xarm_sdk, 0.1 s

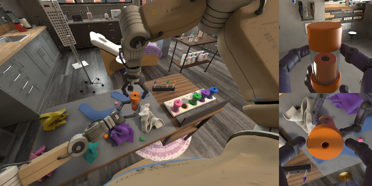R 399 -130 1152, 1 -1 -100, 52 85 0, 65, tips 0 -41 146, 0 41 146. L 400 -127 1081, 34 -94 0, 94 34 -1, 43, tips 0 29 146, 0 -30 146. Base. Head -22 46. Camera 92 -30 1508, 64 -26 -72, -38 -93 0
right.set_servo_cartesian([399.0, -130.5, 1152.4, 180.0, 0.9, 148.3])
right.set_gripper_position(440)
right.move_thumb(0.0, -41.3, 145.7)
right.move_index(0.0, 40.6, 146.4)
left.set_servo_cartesian([399.8, -126.6, 1080.6, -94.0, 89.5, -163.9])
left.set_gripper_position(287)
left.move_thumb(0.0, 29.2, 145.6)
left.move_index(0.0, -29.9, 146.1)
base.move(0.0, 0.0, 0.0)
head.move(-22.0, 45.9)

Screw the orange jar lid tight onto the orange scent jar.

right.set_servo_cartesian([398.6, -130.6, 1152.6, 180.9, 0.7, 177.4])
right.set_gripper_position(444)
right.move_thumb(0.0, -41.6, 145.7)
right.move_index(0.0, 40.7, 146.4)
left.set_servo_cartesian([399.4, -126.6, 1080.7, -92.0, 89.4, -161.9])
left.set_gripper_position(188)
left.move_thumb(0.0, 0.4, 134.7)
left.move_index(0.0, 13.7, 126.3)
base.move(-0.1, -0.1, 0.0)
